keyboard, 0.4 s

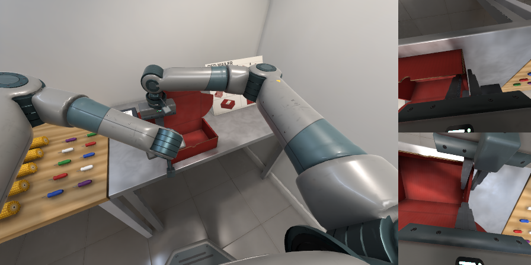R -174 437 443, -12 99 6, -90 -9 -42, 0. L -154 480 388, -26 78 56, -90 1 -43, 20. Base. Camera 529, 0 70 72, 100 0 0

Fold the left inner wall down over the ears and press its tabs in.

R> d38 r56 w9 i1 l1 z22 L> a2 r3 w1 z20
